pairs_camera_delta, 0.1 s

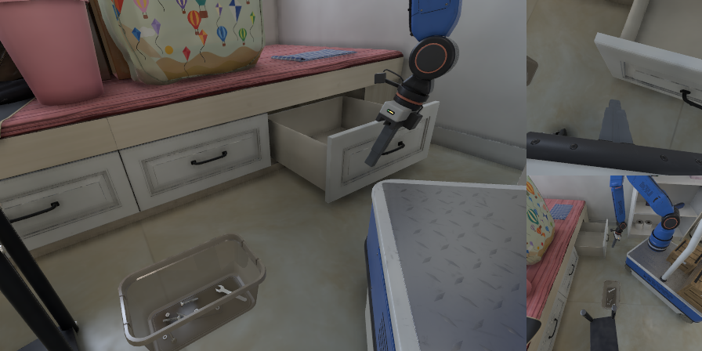R 292 -40 756, -27 77 57, 73 -23 65, 0. Camera 557, -8 -87 -49

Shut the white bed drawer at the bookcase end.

position x=+48 y=-16 z=+20 rotation rx=+0.5 ry=+5.5 rz=+1.2
